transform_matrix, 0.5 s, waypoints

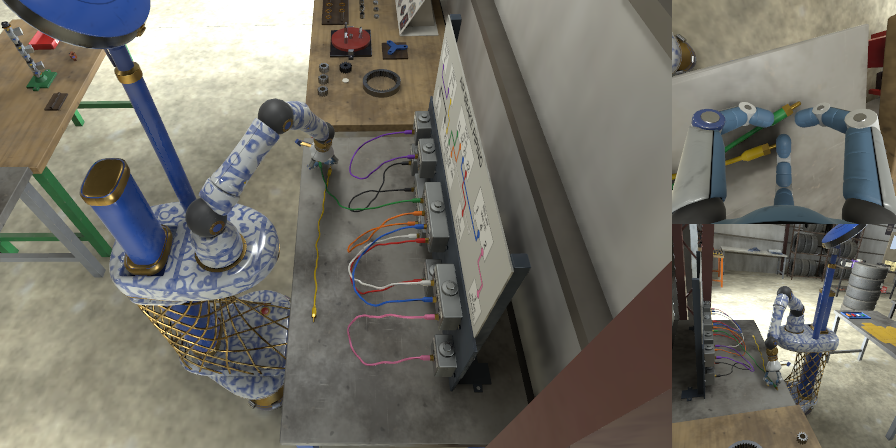R 337 496 25, -12 37 -92, 70 69 19, 27, tips 0 -21 133, 19 11 132, -19 11 132. Base. Camera 475 -745 1305, -4 59 -81, 100 3 -3
matrix: -0.708 0.696 -0.118 0.337 0.620 0.693 0.367 0.496 0.338 0.187 -0.922 0.025; gripper: 0.027; thumb: 0.000 -0.021 0.133; index: 0.019 0.011 0.132; middle: -0.019 0.011 0.132
base: 0.000 0.000 0.000

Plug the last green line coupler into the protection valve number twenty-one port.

matrix: -0.758 0.635 -0.147 0.332 0.557 0.748 0.361 0.504 0.339 0.192 -0.921 -0.001; gripper: 0.026; thumb: 0.000 -0.020 0.133; index: 0.018 0.011 0.132; middle: -0.018 0.010 0.132
